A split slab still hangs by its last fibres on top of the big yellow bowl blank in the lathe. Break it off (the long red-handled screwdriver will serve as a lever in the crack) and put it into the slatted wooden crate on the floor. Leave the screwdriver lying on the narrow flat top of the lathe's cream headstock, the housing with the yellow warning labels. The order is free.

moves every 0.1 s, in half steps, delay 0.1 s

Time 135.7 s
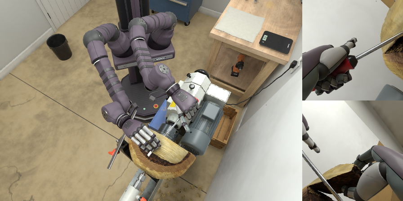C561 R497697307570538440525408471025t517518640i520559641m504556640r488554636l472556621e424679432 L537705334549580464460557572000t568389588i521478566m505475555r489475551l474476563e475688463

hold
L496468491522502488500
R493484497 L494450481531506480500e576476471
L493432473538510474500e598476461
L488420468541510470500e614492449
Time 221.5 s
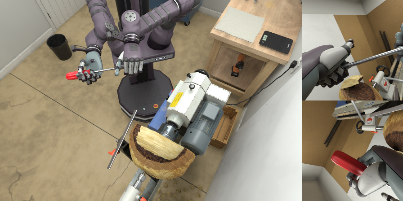C561 R427652362491434425518573434000t512544635i518548640m504548639r488547634l473553620e415644507 L469669364488575435479562576000t559386586i522460557m505461558r488461558l471460557e544660479

R502502500t502476504i502520501m500522502r499523502l500521502 Lm500499497r500499497l500500499
R502504498t502464504i502527502m500528503r500527501l500525500 Lm500498497
R502504498t502467503i501525501m500520501 Lm500498497r500499497
R502504498t500480501i500521499m500511500r500510500l500508499 Lm500498497l500500499
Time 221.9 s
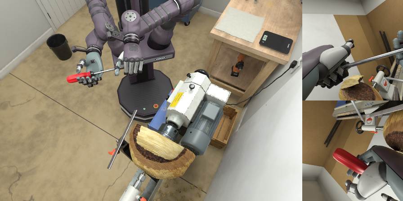C561 R427652362491434425518573434039t515517639i521570642m504572641r487572636l472577621e414644506 L469669364488575435479561576000t559386586i522460557m505462556r488462556l471460556e544660479

R502504498i500515498
R502504498i499510499 Lr499499497
Rt500499500i500498500r500501500 Ll500500499
Rt501501500i500492501
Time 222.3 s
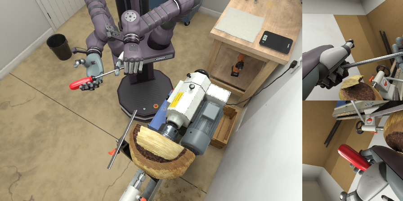C561 R427653361491434425518573434063t514505640i521587640m504579641r487578636l472581621e413644504 L469669364488575436479561576000t559386586i522460557m505462554r488463553l471460555e544660479

Lr500499497
Ri500496500 Ll500499499
Ri500498500
Ri500498500 Lr500498498
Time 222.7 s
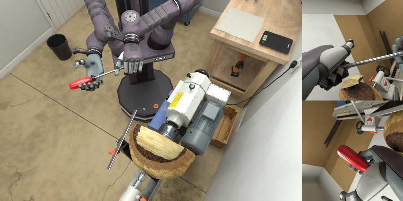C561 R427653361491434425518573434058t515506640i521579641m504579641r487579636l472581621e413644504 L469669364488575436479561576000t559386586i522460557m505462554r488464551l471459554e544660479

Lr500498498l500500499
hold
Lr500499498
Lr500499498
Lr500498498l500500499
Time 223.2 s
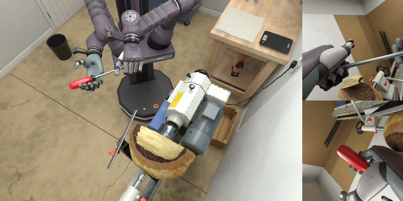C561 R428653361491434425518573434057t515506640i521578641m504579641r487579636l472581621e413644504 L469669364488575436479561576000t559386586i522460557m505462554r488464549l471460553e544660479

Lr500498498
Lr500498498
Lr500498498
Lr500498498l500499499
R502500502
R502502500i499500500
R503506495
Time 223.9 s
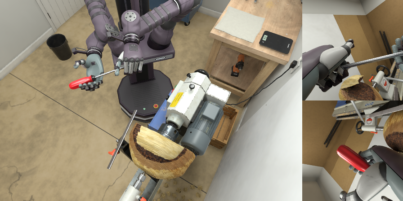C561 R428654360491434425518573434057t515506640i521578641m504579641r487579636l472581621e412644504 L469669364488575436479561576000t559386586i522460557m505462554r488465547l472460553e544660479

R503508493
R505510493
R503510493i501500500
R503508493
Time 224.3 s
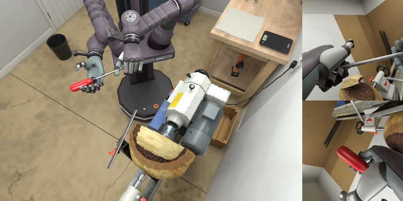C561 R428656359491434425518573434057t515506640i520578641m504579641r487579636l472581621e411644501 L469669363488575436479561576000t559386586i522460557m505462554r488465547l472460553e544660479

R503508495
R503506495
R504504497
R502502500
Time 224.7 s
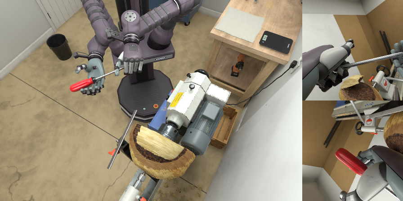C561 R428657357491434425518573434057t515506640i521578641m504579641r487579636l472581621e409644499 L469669363488575436479561576000t559386586i522460557m505462554r488465547l472460553e544660479

hold
hold
hold
R505520505
R510542510
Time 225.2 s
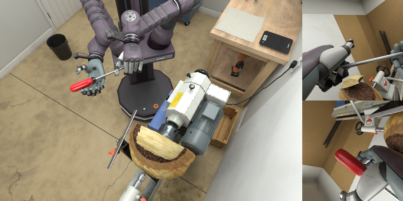C561 R429658357491434425518573434057t515506640i521578641m504579641r487579636l472581621e408645498 L469669364488575436479561576000t559386586i522460557m505462554r488465547l472460553e544660479

R512564532
R513572557
R512572573
R510568575e520496529
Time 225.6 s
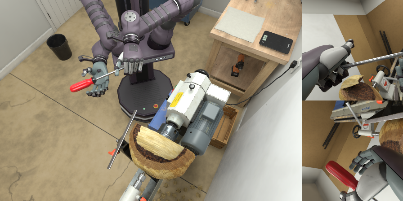C561 R431670364492434425518573434057t515506640i521578641m504579641r487579636l472581621e408644500 L469669363488576436479561576000t559386586i522460557m505462554r488465547l472460553e544660479

R509558566e516496521
R506546550e511498514
R504528532
hold
